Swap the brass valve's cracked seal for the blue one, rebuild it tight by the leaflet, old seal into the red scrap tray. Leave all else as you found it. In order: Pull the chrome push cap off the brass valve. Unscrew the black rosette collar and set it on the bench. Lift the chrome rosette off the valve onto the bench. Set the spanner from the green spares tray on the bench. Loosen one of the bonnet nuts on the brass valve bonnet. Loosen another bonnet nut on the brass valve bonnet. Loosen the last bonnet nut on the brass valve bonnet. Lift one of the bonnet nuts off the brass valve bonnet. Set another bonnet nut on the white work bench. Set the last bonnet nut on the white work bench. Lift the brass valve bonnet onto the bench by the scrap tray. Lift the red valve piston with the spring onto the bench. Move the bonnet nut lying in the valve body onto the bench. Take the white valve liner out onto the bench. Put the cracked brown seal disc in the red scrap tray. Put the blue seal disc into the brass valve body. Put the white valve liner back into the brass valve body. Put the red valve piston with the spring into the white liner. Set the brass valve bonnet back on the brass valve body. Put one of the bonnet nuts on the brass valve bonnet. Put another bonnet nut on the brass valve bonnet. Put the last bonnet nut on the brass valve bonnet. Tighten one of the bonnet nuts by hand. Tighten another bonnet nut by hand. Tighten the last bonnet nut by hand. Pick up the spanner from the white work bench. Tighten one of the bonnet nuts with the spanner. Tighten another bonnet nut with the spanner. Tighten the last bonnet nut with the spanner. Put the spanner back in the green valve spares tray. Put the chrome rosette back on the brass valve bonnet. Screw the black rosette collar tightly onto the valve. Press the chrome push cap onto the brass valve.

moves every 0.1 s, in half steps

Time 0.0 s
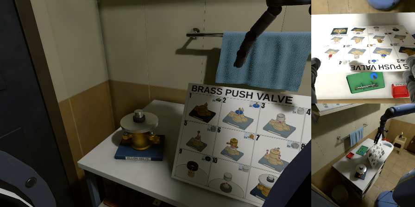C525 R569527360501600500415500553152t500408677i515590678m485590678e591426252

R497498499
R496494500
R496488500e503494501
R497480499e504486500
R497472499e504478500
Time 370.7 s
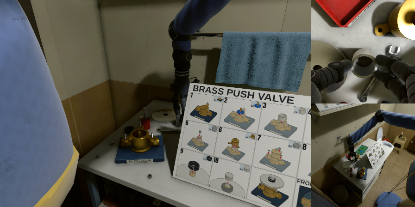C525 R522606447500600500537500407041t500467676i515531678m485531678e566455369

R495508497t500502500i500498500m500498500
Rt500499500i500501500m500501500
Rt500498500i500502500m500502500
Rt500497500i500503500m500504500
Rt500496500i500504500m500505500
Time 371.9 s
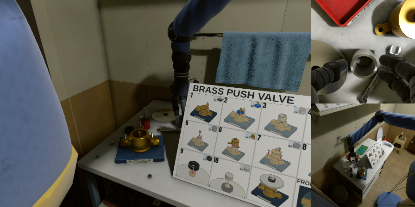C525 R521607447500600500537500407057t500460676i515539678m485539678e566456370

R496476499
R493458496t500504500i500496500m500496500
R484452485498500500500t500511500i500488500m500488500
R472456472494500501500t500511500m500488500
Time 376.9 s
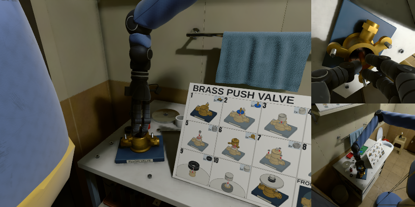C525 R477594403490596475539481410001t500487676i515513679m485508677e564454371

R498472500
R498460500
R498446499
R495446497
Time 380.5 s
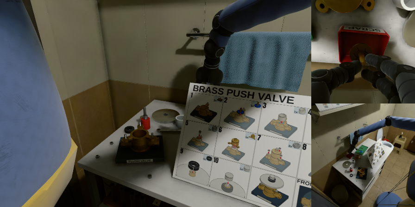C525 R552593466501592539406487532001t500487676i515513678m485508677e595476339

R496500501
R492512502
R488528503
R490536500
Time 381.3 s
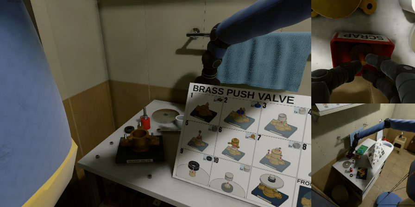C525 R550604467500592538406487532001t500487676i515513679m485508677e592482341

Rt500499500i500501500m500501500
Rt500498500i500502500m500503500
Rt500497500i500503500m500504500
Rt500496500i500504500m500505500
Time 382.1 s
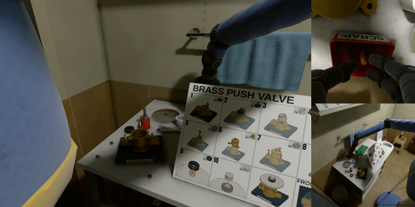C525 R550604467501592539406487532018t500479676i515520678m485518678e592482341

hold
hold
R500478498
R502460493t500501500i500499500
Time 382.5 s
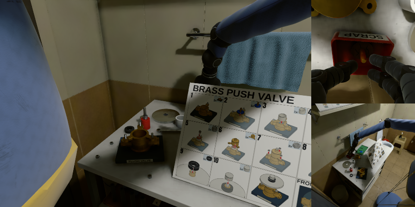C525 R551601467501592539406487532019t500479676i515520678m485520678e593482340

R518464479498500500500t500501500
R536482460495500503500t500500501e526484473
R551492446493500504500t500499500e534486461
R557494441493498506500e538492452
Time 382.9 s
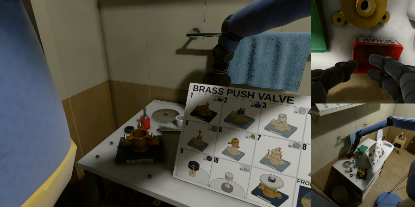C525 R559598457499594535406486532018t500479677i515520678m485520678e599477334

R566494432493498506500e540488447
R572494425491498506500
R574494424491498506500
R574496424489500507500
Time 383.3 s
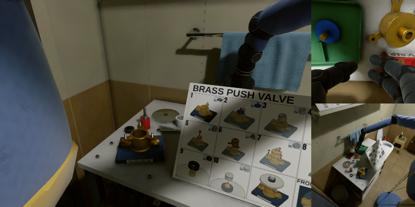C525 R576597441494595530407484532019t500479676i515520678m485520678e609474320

R564496433491500504500
R553494446493498504500
R536496462495498503500e512490481
R525496475496500501500e506492490
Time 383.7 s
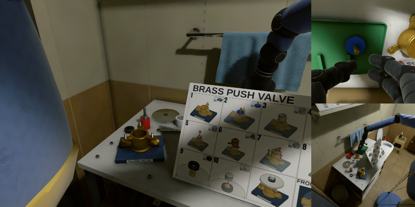C525 R586597431491596526407483532019t500478676i515519678m485520678e614472310

R509496487
R502498493
hold
hold
hold
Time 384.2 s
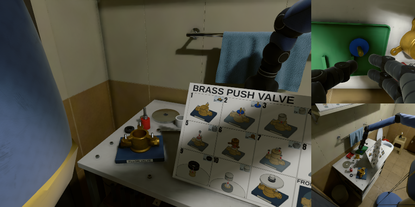C525 R588597430491596525407483532019t500478676i515519678m485520678e615471309

R496510499
R496524499
R496530499
R498524500
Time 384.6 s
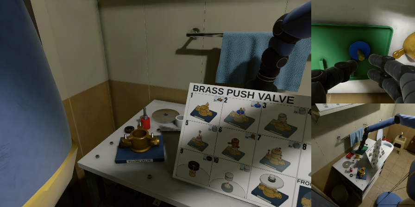C525 R587602430491596525407483532019t500478676i515519678m485520678e614474310

R498520500
R498516499
R497508497500500500500
hold
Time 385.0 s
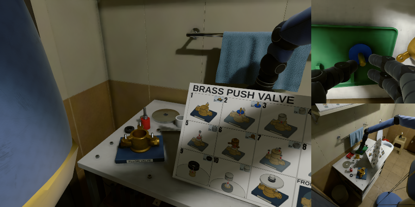C525 R587606430491596525407483532019t500478676i515519678m485520678e613476310

hold
Rt500504500i500496500m500496500
Rt500505500i500495500m500495500
Ri500495500
Rt500505500i500495500m500495500
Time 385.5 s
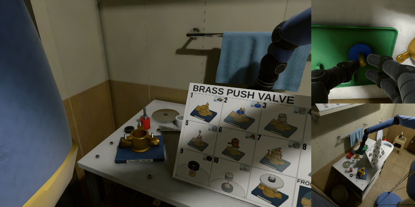C525 R587606430491596525407483532010t500483676i515515678m485516678e613476310

Rt500505500i500495500m500495500
Rt500505500i500495500m500495500
R498498499t500499500i500500499m500495500
Ri500500499m500495500
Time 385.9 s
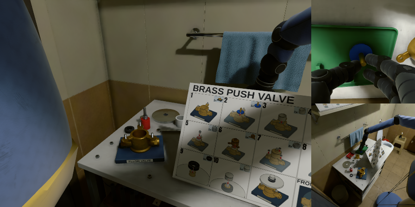C525 R587606430491596525407483533004t500486677i515513679m485510678e613476310

Rt500504498i500496498m500499499
Rt500508497i500494498m500498498
Rt500510497i500492498m500497498
Rt500508497
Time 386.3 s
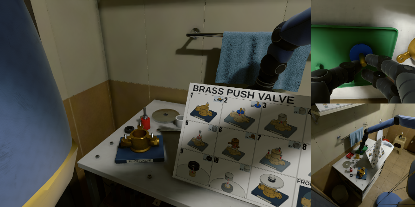C525 R587606430491596525407483532000t500488676i515513678m485507676e613476310

R498494499i500491497
R498486499
R498474500
R498462500
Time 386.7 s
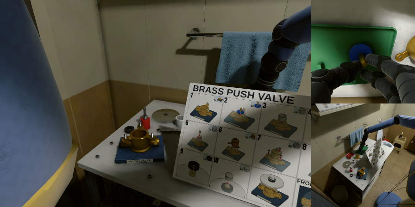C525 R588604430491596525407483533000t500488676i515513678m485505676e614475310

R496456499
R496470499
hold
R498496500
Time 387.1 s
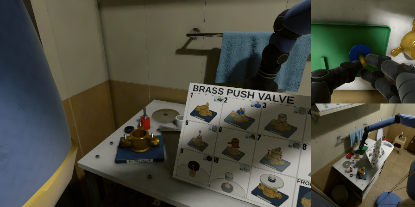C525 R587598430491596525407483532000t500488676i515514678m485505676e615473309

hold
hold
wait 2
R496494499
hold
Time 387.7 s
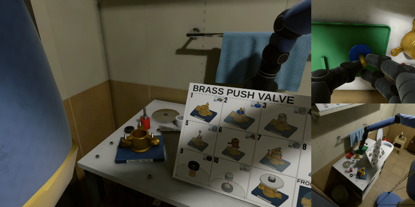C525 R587598430491596525407483532000t500488676i515514678m485505676e615473309

hold
hold
R480474495e502490500
R461448491500498500500e506474499
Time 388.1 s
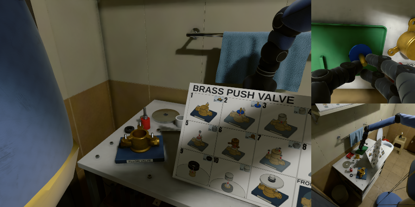C525 R585594430491596525407483532000t500488676i515514678m485505676e615472309

R442428490499496502500
R428426491499494502500
R415446513499494502500
R404470536497494503500
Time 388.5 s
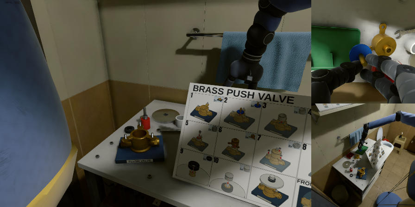C525 R569582431489596524406482528000t500488676i515514678m485505676e615466310

R397490550496494501500e459504578
R394496557498494500500e453506584
R394496555499494502500e450512580
R393498551499494502500e447514577
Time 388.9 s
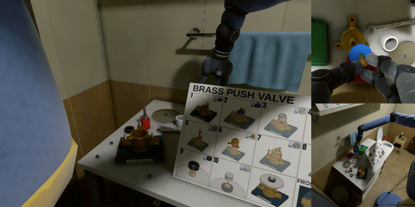C525 R546581443486597522405481525000t500488676i515514678m485505676e606467328

R396496546500496502500e446510575
R398496537500496502500t500505498i500490496
R402496512500494502500
R405496484500494502500
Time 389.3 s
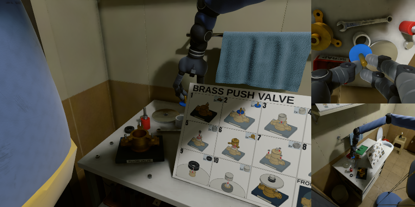C525 R525581448484596521404480521000t500488676i515513678m485505676e596469341

R410496454499494502500
R417496430499494502500e500510498
R420498419499494502500e504508493
R419498415499494502500e502512493
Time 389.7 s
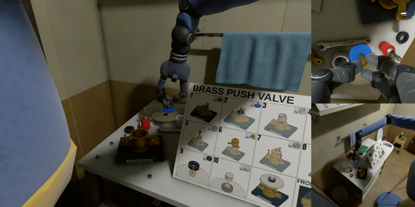C525 R506581433482596520404479517000t500488676i515513678m485505676e595471341

R422498416499494502500e499514496
R425498422
R430498426499496502500
R436498431497494503500
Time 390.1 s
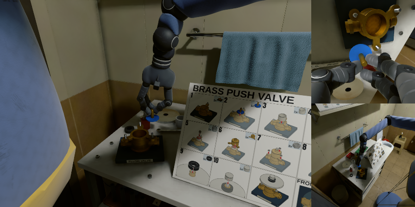C525 R491581417481596519404478514000t500488676i515513678m485505676e595474341

R442498438
R447498445498496500500e490508509
R461498458e492502508
R475498473498498500500
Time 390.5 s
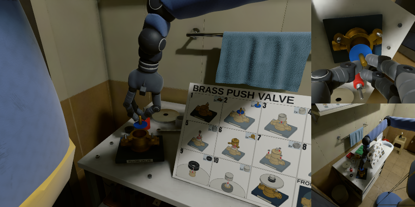C525 R481581406480596518403478512000t500488676i515513678m485505676e593476343

R486498485
hold
hold
hold
hold
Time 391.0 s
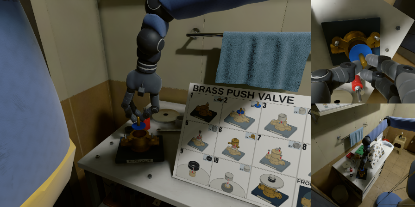C525 R480581405479596517403477512000t500488676i515513678m485505676e592476343

R496498499
hold
R498500499
hold
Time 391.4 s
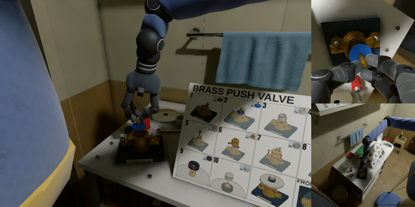C525 R480582405479596517403477512000t500488676i515513678m485505676e592476343

R498498499
hold
R498500499
R497508497506500499500
R497516495514500497500
R497522495516502496500
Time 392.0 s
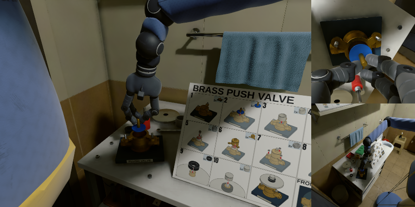C525 R480584405480596521403478511000t500488676i515513678m485505676e593478342

R497520495516502496500
R499514496510502498500
R498508499
R498504499502500500500
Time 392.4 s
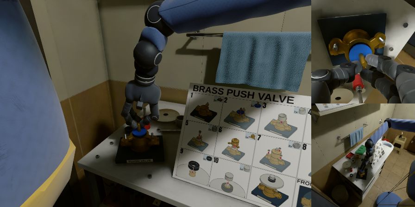C525 R480588405482594528403479511000t500488676i515513678m485505676e593482340

R497502495
R498500492
R498500492
R497502497496500501500
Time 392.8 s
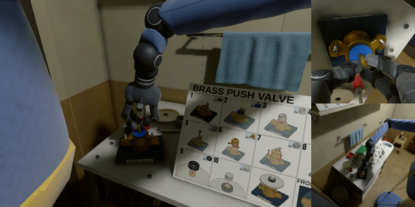C525 R480588404482594529403479510000t500488676i515513678m485505676e594483339

R498504499494500501500
R497506503490498500500
R499506504486498501500
R498508507484498502500
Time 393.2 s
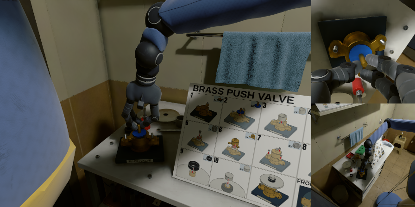C525 R481589404481596522403478511000t500488676i515513678m485505676e592482341

R498506507486498501500
R497500505492500500500
R498496500
hold
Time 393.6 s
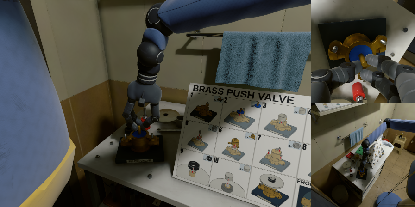C525 R480590405480597515403478512000t500488676i515513678m485505676e591482343

hold
R498510499
R498522500e498510499
R498522499
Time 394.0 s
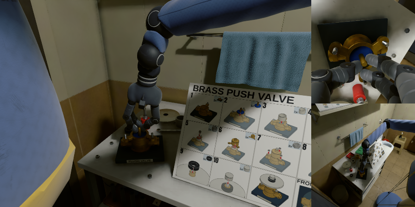C525 R480593405480597515403478512000t500488676i515513678m485505676e590483343

R498516499t500504499i500492497
Rt500501500i500497499
R498502499t500499500i500501500m500501500
Rt500498500i500502500m500503501
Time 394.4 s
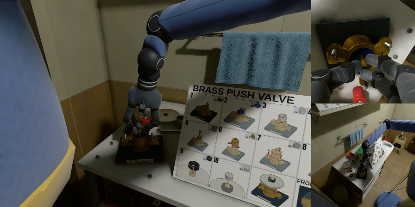C525 R480595405480597515403478512000t500487676i515514679m485505676e590484343

Rt500496500i500503500m500504501
Rt500495500i500504500m500506501
Rt500492500i500504499m500512502
Rt500491501m500514502
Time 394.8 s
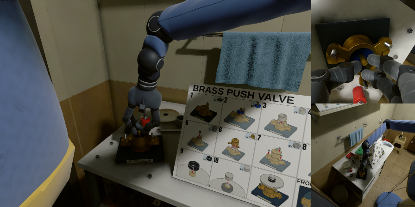C525 R480595405480597515403478512004t500486675i515517678m485510676e590484343

Rt500490502i500504500m500514503
Rt500490503m500511502
Rt500492503m500506502
Rt500497502i500500501m500498500
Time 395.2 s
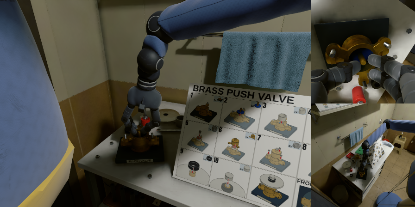C525 R480595405480597515403478512013t500485674i515518677m485523678e590484343

Rt500501500i500498499m500492498
Rt500503499i500496499m500491497
Rm500492498
R500496498t500501500m500496499
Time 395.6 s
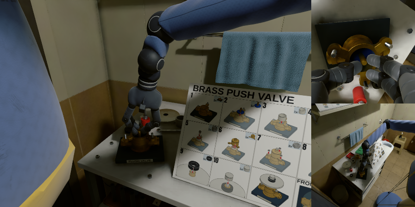C525 R480595405480597515403478512006t500487674i515516676m485516676e590484343

R498482499
R499466502i500499500
R507458511500498498500
R517458520497496497500t500500499i500501500m500501500
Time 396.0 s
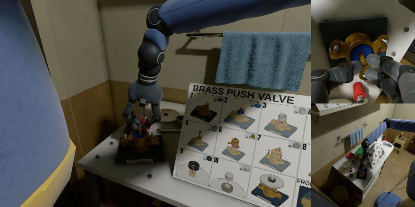C525 R481590406480597515403479511006t500487674i515515677m485514676e591481343

R531472534495494495500t500498499i500503500m500503500
R542490545495492495500t500491501i500508501m500508501e497474511
R547498550496490493500t500481502i500517501m500517501e495474514
R547498550496490493500t500477503i500520501m500521502
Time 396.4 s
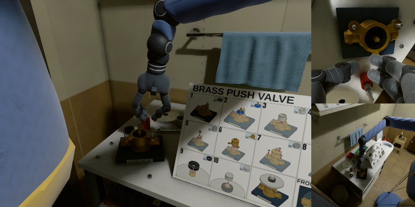C525 R490587415483598511402483506022t500478675i515523677m485522677e590475346

R548496552496490491500t500482502m500517501
R551496556496490491500t500490501i500509500
R553498557496490491500
R557500556496490491500t500498500e480476526
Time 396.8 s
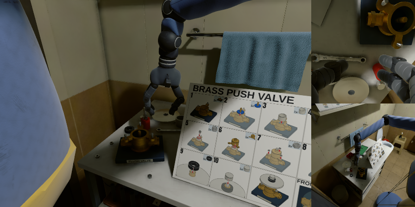C525 R502587427488599506401488499056t500460677i515539678m485539678e587471350

R553508555498490490500
R548520554498490490500
R544532547498490490500
R542538543498490490500
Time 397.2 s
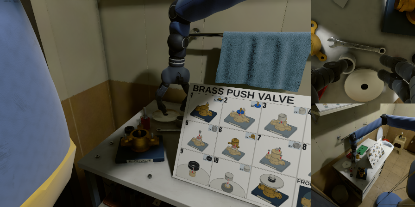C525 R514591439494600502401494491057t500459677i515539678m485539678e581469356

R536536537498492490500
R528530528498494492500
R519522520501496494500
R514516513501496496500
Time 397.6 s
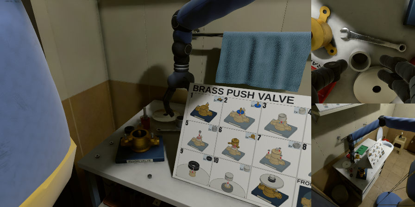C525 R521599446499600500401499486057t500459677i515539678m485539678e575471361

R506508507
hold
hold
hold
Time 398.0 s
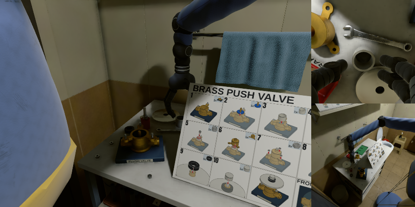C525 R522600447499600500401499485057t500459677i515539678m485539678e574472361

R500508498
R499518496
R499520496
R498516499
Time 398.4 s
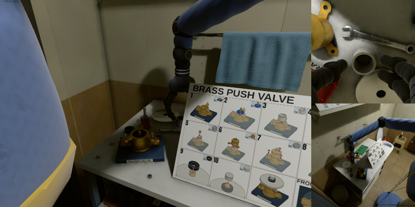C525 R522604447500600500401499485057t500459677i515539678m485539678e574474361

R498514499
R498512499
R498506499
hold
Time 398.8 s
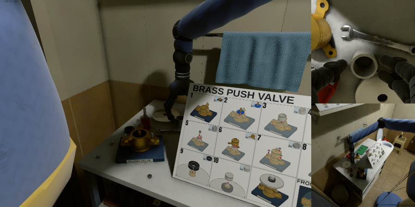C525 R522607447499600500401499485057t500459677i515539678m485539678e573476361

hold
Rt500508500i500492500m500492500
Rt500502500i500499500m500499500
Rt500505499i500496500m500496500
Rt500505500i500495500m500495500
